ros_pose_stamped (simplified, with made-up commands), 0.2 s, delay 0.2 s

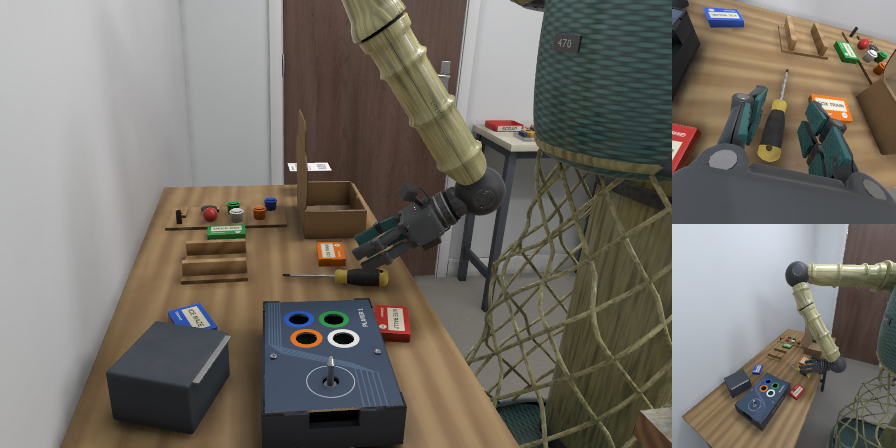R 510 -74 70, 74 -36 -57, -44 -90 0, 52. Base. Camera 894 747 495, -33 -86 -38, -94 35 3
pose: {position: {x: 0.5099, y: -0.0740, z: 0.0702}, orientation: {x: 0.863, y: -0.199, z: 0.452, w: 0.105}}
gripper: {position: 0.0524}
base: {forward: 0.0000, left: 0.0000, turn_left: 0.000}

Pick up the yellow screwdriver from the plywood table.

pose: {position: {x: 0.5176, y: -0.0747, z: 0.0386}, orientation: {x: 0.863, y: -0.200, z: 0.452, w: 0.105}}
gripper: {position: 0.0444}
base: {forward: 0.0001, left: 0.0000, turn_left: 0.000}
